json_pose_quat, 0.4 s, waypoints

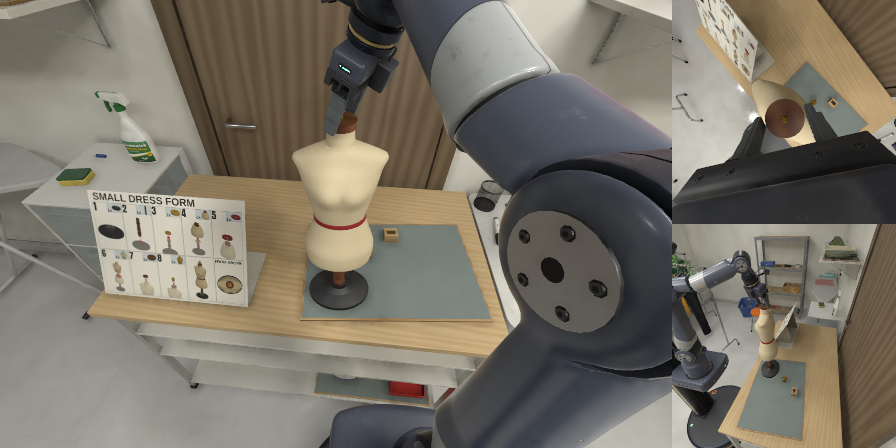R 477 190 1333, 21 29 -93, 91 -42 7, 59. Base. Head 5 46. Camera 21 161 1555, 69 6 -72, 9 -100 0
{"arm": {"position": [0.477, 0.190, 1.333], "rotation": [0.068, -0.825, -0.535, -0.171], "gripper": 0.059}, "base": [0.000, 0.000, 0.000], "head": [0.086, 0.803]}

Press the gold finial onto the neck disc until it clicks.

{"arm": {"gripper": 0.071}, "head": [0.084, 0.803]}
